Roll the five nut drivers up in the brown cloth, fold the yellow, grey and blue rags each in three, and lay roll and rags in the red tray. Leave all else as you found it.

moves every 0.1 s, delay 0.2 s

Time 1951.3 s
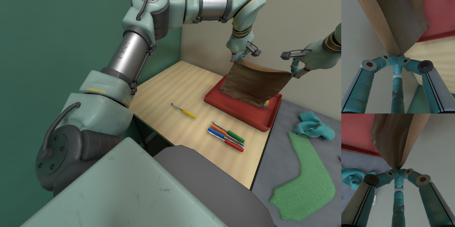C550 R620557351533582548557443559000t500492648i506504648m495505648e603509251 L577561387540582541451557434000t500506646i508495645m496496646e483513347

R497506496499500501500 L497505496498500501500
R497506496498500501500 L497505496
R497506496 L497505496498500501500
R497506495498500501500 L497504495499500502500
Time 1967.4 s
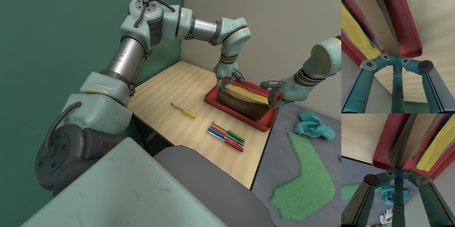C550 R604583331516596523565472571000t500492648i506504648m495505648e608514249 L561586368520596520441528424000t500506646i508495645m496496646e479518351

R494505492498500501500 L495505493499500502500
R494506492498500502500 L494505492499500502500
R494506491497500502500 L494506492498500502500
R494506492 L494506492498500502500
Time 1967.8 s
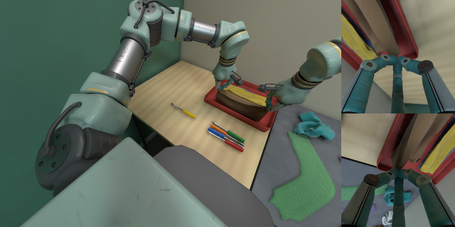C550 R602585329515597521565474571000t500492648i506504648m495505648e608514249 L559588366518597519440526424000t500506646i508495645m496496646e478519351

R493506492497500501500 L494507493498500502500
R493506492 L494506493498500503500
R493506491497500501500 L494506492
R494506491498500501500 L494506492499500502500
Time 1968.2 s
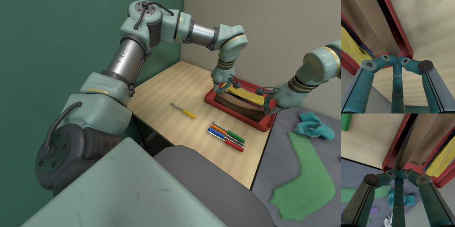C550 R600588326513598518566478572000t500492648i506504648m495505648e609515249 L557591364515597516440522423000t500506646i508495645m496496646e478520351

R494506491497500501500 L494506492499500502500
R494506492498500501500 L495506493498500502500
R494506493498500501500 L495506493498500502500
R495507493498500501500 L496506494
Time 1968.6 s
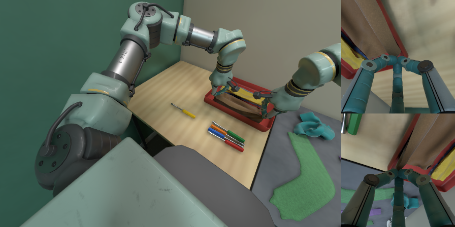C550 R598591324512598515566481573000t500492648i506504648m495505648e609516248 L555593361512598514439519423000t500506646i508495645m496496646e478521352

R495507493498500501500 L496506494499500502500
R495507493498500501500 L496506495
R495507494 L496506494498500501500
R496507494499500501500 L496506495498500501500
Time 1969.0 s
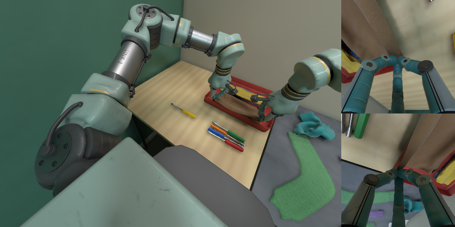C550 R596593321511599512566484573000t500492648i506504648m495505648e609517249 L553596359510599513439516423000t500506646i508495645m496496646e478522352

R496508494499500502500 L496506495
R496508494 L496507495499500501500
R495508494498500502500 L496507494499500501500
R495507494 L496507495499500501500
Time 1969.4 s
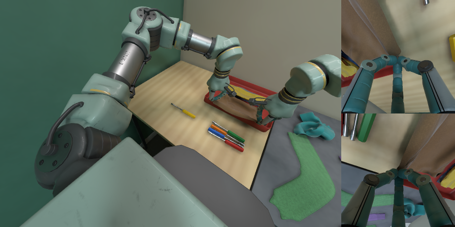C550 R594597320509599511566486573000t500492648i506504648m495505648e610518249 L552599358509599510439514422000t500506646i508495645m496496646e478523353

R496507494 L496506495499500501500
R496507494499500501500 L496506496499500501500
R497507495 L497506495499500501500
R496508495 L497507496
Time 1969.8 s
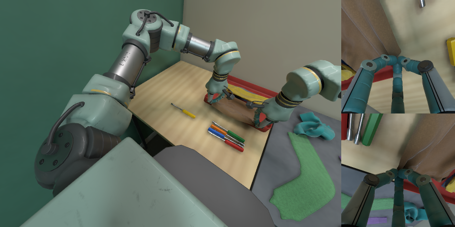C550 R593600318508599509567488574000t500492648i506504648m495505648e611520249 L550602356508599509438512422000t500506646i508495645m496496646e477525353

R497508496 L497507496
R497508496 L497506497
R498507496 L498506497
R498507496 L498506497
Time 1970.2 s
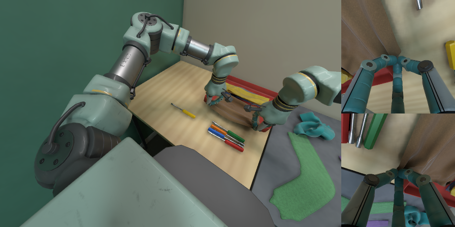C550 R592603317507599508567489574000t500492648i506504648m495505648e611522249 L549605355507599508438511422000t500506646i508495645m496496646e477526354

R498508496 L498506497
R498508497 L498506497
R498507497 L498506497
R498505498 L499505497
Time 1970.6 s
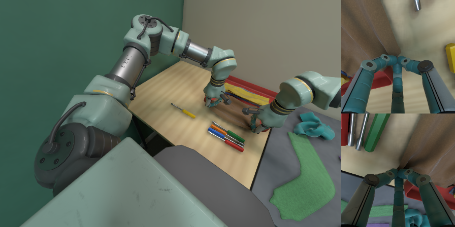C550 R591606316507599508567489574000t500492648i506504648m495505648e612524249 L549607354507599508438511422000t500506646i508495645m496496646e477528354

R498503498 L499503498
hold
hold
hold
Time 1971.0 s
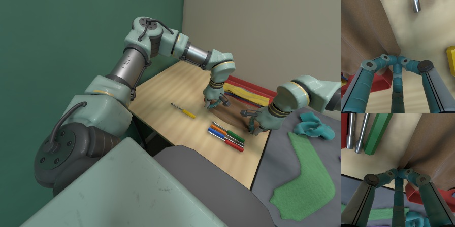C550 R591608315507599508567489574000t500492648i506504648m495505648e612525249 L549609354507599508438511422000t500506646i508495645m496496646e477529354

hold
hold
hold
hold
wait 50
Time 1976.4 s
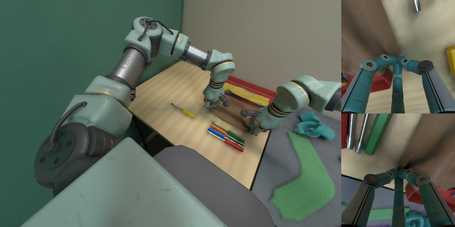C550 R591608315507599508567489574000t500492648i506504648m495505648e612525249 L549609354507599508438511422000t500506646i508495645m496496646e477529354

hold
hold
hold
hold
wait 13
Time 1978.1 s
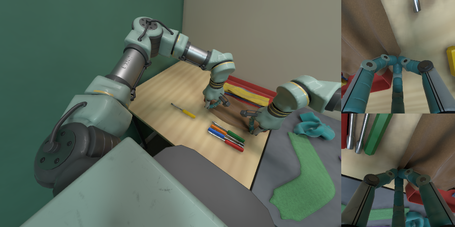C550 R591608315507599508567489574000t500492648i506504648m495505648e612525249 L549609354507599508438511422000t500506646i508495645m496496646e477529354

hold
hold
hold
hold
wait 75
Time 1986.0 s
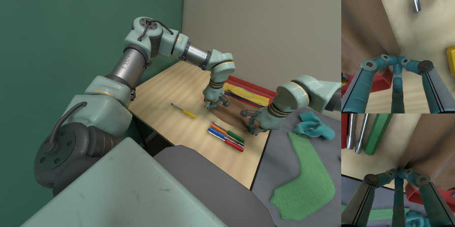C550 R591608315507599508567489574000t500492648i506504648m495505648e612525249 L549609354507599508438511422000t500506646i508495645m496496646e477529354

hold
hold
hold
hold
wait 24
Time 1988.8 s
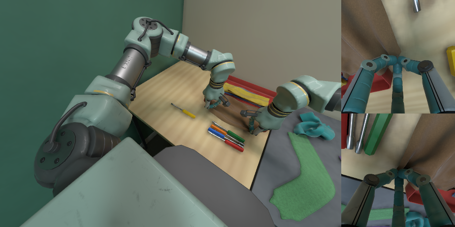C550 R591608315507599508567489574000t500492648i506504648m495505648e612525249 L549609354507599508438511422000t500506646i508495645m496496646e477529354

hold
hold
hold
hold
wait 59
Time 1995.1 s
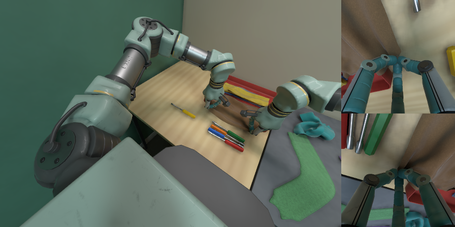C550 R591608315507599508567489574000t500492648i506504648m495505648e612525249 L549609354507599508438511422000t500506646i508495645m496496646e477529354

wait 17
R500501499 L500500499
R500503499 L500502499
R500505499 L500504499
R500506499 L499504499
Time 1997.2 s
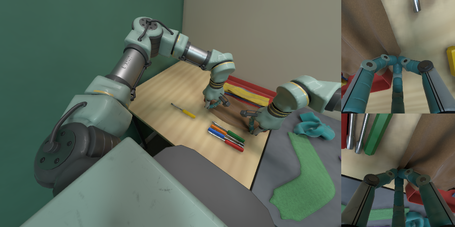C550 R591609315507599508567489574000t500492648i506504648m495505648e612525249 L549610354507599508438511422000t500506646i508495645m496496646e477529354

R500506499 L499504499
R500506499 L499504499
R500505498 L500504500
R500506498 L500503500
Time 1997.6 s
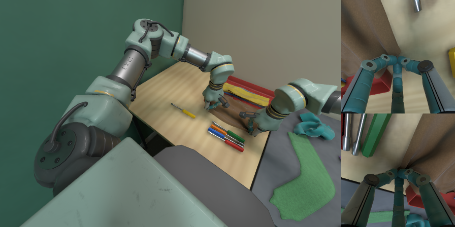C550 R591611315507599508567489574000t500492648i506504648m495505648e612527250 L549611354507599508438511422000t500506646i508495645m496496646e477530354

hold
R501504499
hold
hold
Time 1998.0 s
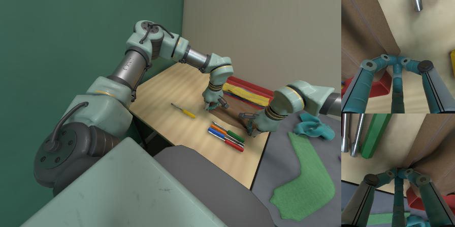C550 R591612315507599508567489574000t500491649i506504647m495505648e613528250 L549613354507599508438511422000t500506646i508495645m496496646e478531355

hold
Rt500515491i484490489m516489488 Lt500490494i488508492m513509490
R500500498t500505495i495496494m504495494 Lt500500498i496503497m503503496
Rt500493497i507503498m492503498 L499499499t500510500i506497500m491496499
Rt500489499i511506500m487506500 Lt500513500i509495501m487493500
Rt500488500i513507501m486506501 Lt500512501i510494502m486492501
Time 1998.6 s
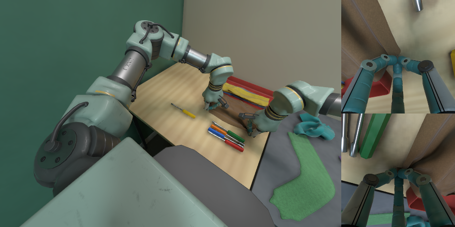C550 R591613316507599509567489574000t500490648i506504647m495505647e613528250 L549613354507599508438511422000t500507646i508495645m496497646e478531355

Rt500493500i509505501m491504501 Lt500506501i507496502m491495502
Rt500498500i503502500m497502500 Li503499501m496498501
hold
hold
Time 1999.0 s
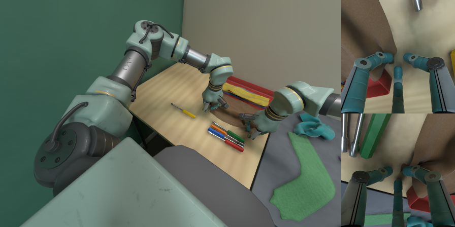C550 R591613315507599508567489574025t500479646i518510646m482510647e613528250 L548613354507599508438511422025t500520646i517490646m483490646e477531355

Li499500500
R500498498 L499498499
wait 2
L499498498
R499498498
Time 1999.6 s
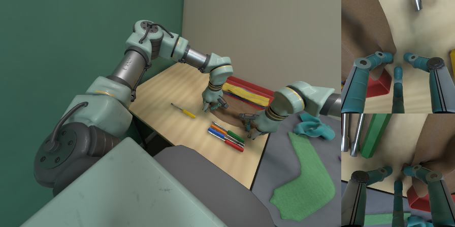C550 R591613315507599508567489574025t500479647i518510646m482511646e613528250 L548613354507599508438511422025t500520647i518490647m482490647e477531355

L498498499
hold
R500499498
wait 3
R499496499 L499497498
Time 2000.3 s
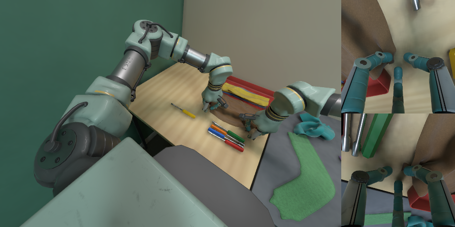C550 R591613315507599508567489574025t500479647i518510646m482511646e613528249 L548612354507599508438511422025t500520647i518490647m482490647e477531355

R499494498 L499494498
R500491498 L499491499
R500490497 L498490499
R500490497 L498490499
R499490497500501500500 L498490499
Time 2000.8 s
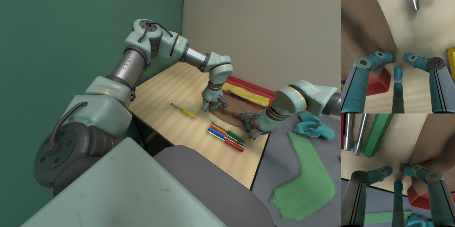C550 R591611314507599508567489574025t500479647i518510646m482511646e613527249 L548611354507599508438511422025t500520647i518490647m482490647e476530355

R500490497500502500500 L498489499500498500500
R500489496500503500500 L497489499500497500500
R501489494501506500500 L495489499499493500500
R501489492501510501500 L493489499499490499500
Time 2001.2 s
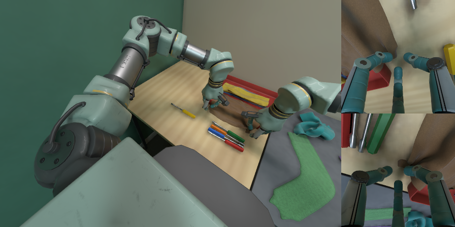C550 R591608314507599508567489573025t500479647i518510646m482511646e613525248 L547608354507599508439511422025t500520647i517490647m482490647e475528354

R502489489502514501500 L492489499500486498500
R502489488502517501500 L490489499500483497500
R502488487503519501500 L490488499500481497500
R502489487503519501500 L489488499499481498500
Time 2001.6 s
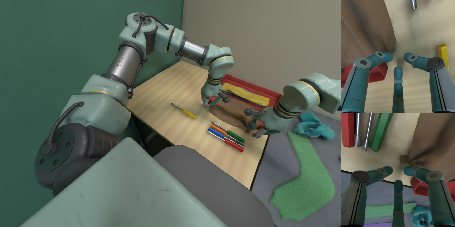C550 R591605311507599508575489565025t500479647i518510646m482511646e614522245 L545604354507599508448511415025t500520647i517490647m482490647e473526354

R501489487502519501500 L490488499499482498500
R502489488502518501500 L490489499499482498500
R501490489502516501500 L492490499500484498500
R502491490502513501500 L493492499500486498500
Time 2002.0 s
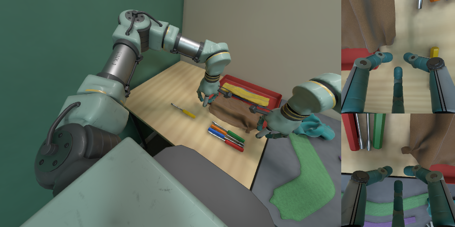C550 R592601307508599510588488545025t500479647i518510646m482511646e616520241 L542601354508599510469512405025t500520647i517490647m482490647e468525355

R501493492501510501500 L494493499500490499500
R501495494501508500500 L495495499499492499500
R500497496
R500498498500502500500 L499498499
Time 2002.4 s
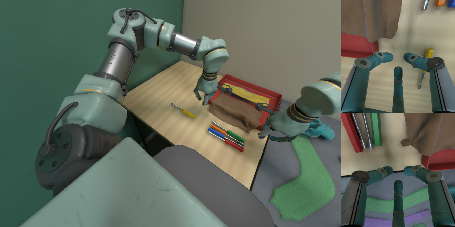C550 R593598304509599511595488529025t500479647i518510646m482511646e618519237 L539598354509599511487512402025t500520647i517490647m482490647e465524355

hold
hold
hold
R496499498501505500500t500497500i503502500m497501500 L497498498500494499500t500504500i504498500m497498500
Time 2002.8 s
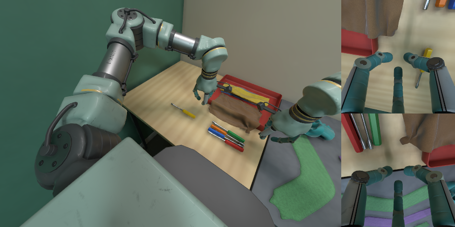C550 R593597303509599511596488525025t500479647i518510646m482511646e618519236 L538597354509599510491511401025t500520647i517490647m482490647e464524355

R493499498502511501500 L495498498499488498500
R490499497502517502500 L492498497499482497500
R490499497502520502500 L491499497498479497500
R489499497502521502500 L491499497498478497500
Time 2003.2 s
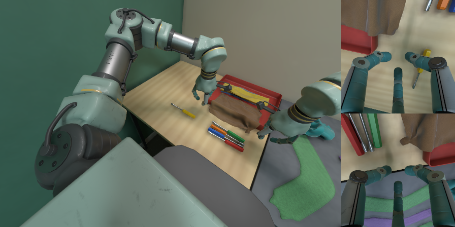C550 R592597303509599511598489517030t500477647i520512646m480512646e618519237 L537597354510599511500511401031t500524647i520488647m480488647e463524355

R488499498503521502500 L491499497498478497500
R488499498503521502500 L490499496498478497500
R488499497503521502500 L490499496498477497500
R489498497503521502500 L491499496498477497500
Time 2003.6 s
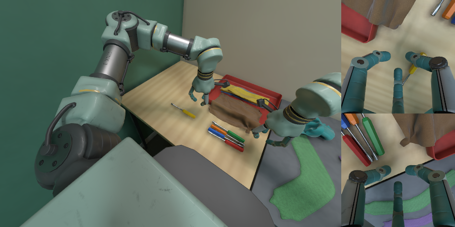C550 R588597303510599511599491491032t500476647i521512646m479512646e618519238 L534597354510599511527508404033t500524647i521488647m479488647e460525356

R488498497503521503500 L491499497498477497500
R489499498503521503500 L491498497498478497500
R488499497503521502500 L491498497498478497500
R489499497502521502500 L491498496498477497500
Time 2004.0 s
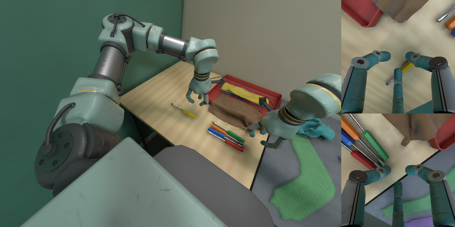C550 R584597302510599512593495465032t500476647i521512646m479512646e617520239 L531597353511599511554504416033t500524647i521488647m479488647e456527356

R488499497502521502500 L491499496498477497500
R489499497503521502500 L491499496499477497500
R489499498503521502500 L491499497498478497500
R489499498503521502500 L491499496498478497500
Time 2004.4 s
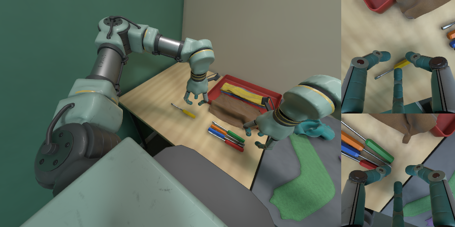C550 R580597301511599512581499441032t500476647i521512646m479512646e617522241 L528597352512599512575499434033t500524647i521488647m479488647e453529356

R489499497503521503500 L491499496498478497500e494502500
R488499496503521503500 L491499495498477497500
R489500496504521503500 L492499495498477496500
R490501497504521503500 L494500494498478495500
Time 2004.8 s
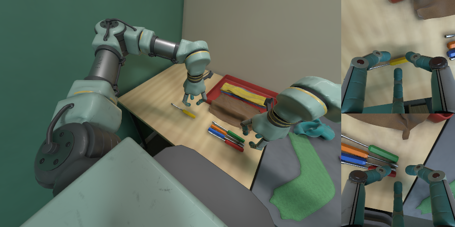C550 R576597301511598513563503422032t500476647i521512646m479512646e616523243 L525597351512598513591495458033t500524647i521488647m479488647e450530356

R491501496505522503500 L494501494498478495500
R491501497505522503500 L495501493498478495500
R491502496505522503500 L495502493498478495500
R491502496505522504500 L495501492499478495500
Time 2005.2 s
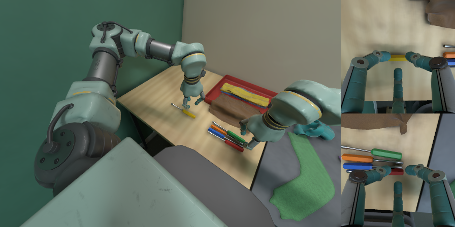C550 R572598300512598516539510409032t500476647i521512646m479512646e616525244 L522598349514598514598488485033t500524647i521488647m479488647e446532356

R491501496505522504500 L495501493498478495500
R491502496505522504500 L495501492498478495500
R491501496505522503500 L495501493498478494500
R491502496505522503500 L495502493498478495500
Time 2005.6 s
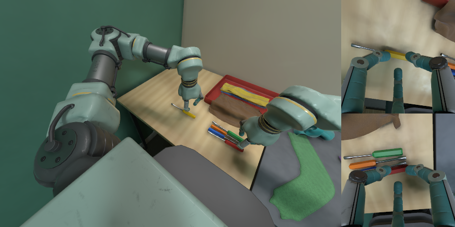C550 R569599299512598518512517402032t500476647i521512646m479512646e616529245 L521599347516597516598482513033t500524647i521488647m479488647e444535357

R491502496505522503500 L495502493498478495500
R491501496505522503500 L495501493498478495500
R491501496505522503500 L495501492499478495500
R491501496505522503500 L495501492499478494500
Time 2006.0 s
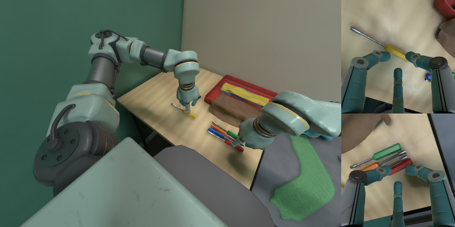C550 R566600299514597521484523404032t500476647i521512646m479512646e616532247 L519600345518597518589477540033t500524647i521488647m479488647e442538357

R491502496505521503500 L495501493498478494500
R492503497505520503500 L495503494498479495500
R493506498505518503500 L497505495498481496500
R496508499503513502500 L499508497499487497500
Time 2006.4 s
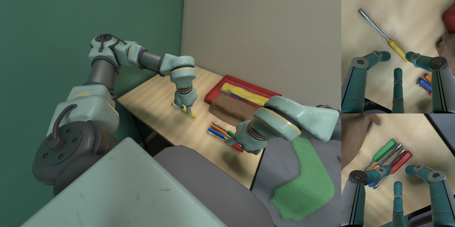C550 R563601298516596523458527413032t500476647i521512646m479512646e614535250 L517601343519596521573472563033t500524647i521488647m479488647e441540357

R499511500502507501500 L501510499
R501511501 L502511501
R502510502 L502510501e502503501
hold
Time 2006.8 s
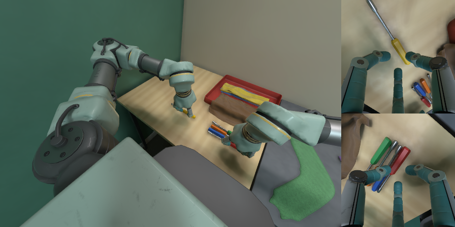C550 R562605298517596524445529422032t500476647i521512646m479512646e613539252 L517604343519596522562471573033t500524647i521488647m479488647e441543357

R501502499 L500501499
hold
hold
L500499499
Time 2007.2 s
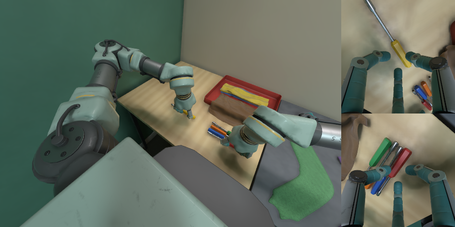C551 R568610301517596524446530422032t500476647i521512646m479512646e619544256 L523610346519596522561470573033t500524647i521488647m479488647e447547359

hold
hold
L501498498
R501498499
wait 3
